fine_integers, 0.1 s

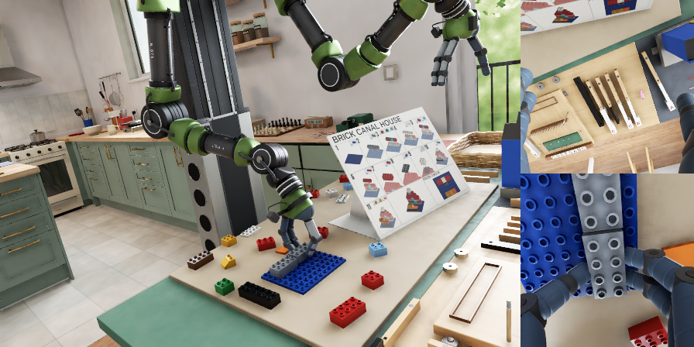R 354 -179 43, -4 1 -100, -100 6 4, 25, tips 0 -21 144, 12 21 146, -12 21 146. L 600 239 379, 0 0 -100, 47 88 0, 126, tips 0 75 145, 12 -74 147, -12 -74 147. Base. Camera 917 -806 467, -70 67 -25, 71 68 -17
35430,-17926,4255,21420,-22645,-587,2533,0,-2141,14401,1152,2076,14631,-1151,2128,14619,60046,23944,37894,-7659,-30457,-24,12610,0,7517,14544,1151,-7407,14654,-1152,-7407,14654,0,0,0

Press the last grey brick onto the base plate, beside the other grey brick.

35237,-18064,4121,21417,-22650,-583,1044,0,95,13462,1151,14,13870,-1152,138,13828,60059,23949,37880,-7661,-30469,-29,12610,0,7519,14542,1151,-7410,14652,-1151,-7410,14652,11,-6,-1
